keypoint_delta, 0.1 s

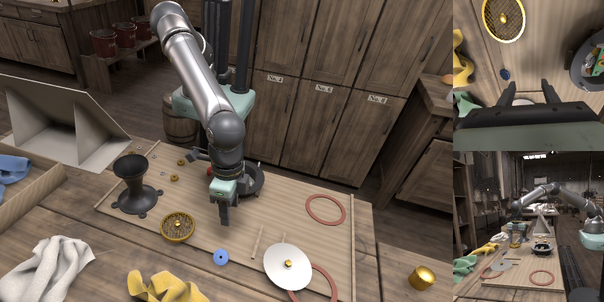R 40 519 418, 10 99 -9, 33 5 94, 54. Camera 610, 4 62 78, 100 -6 0

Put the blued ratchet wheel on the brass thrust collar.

R500504479520497495461503503
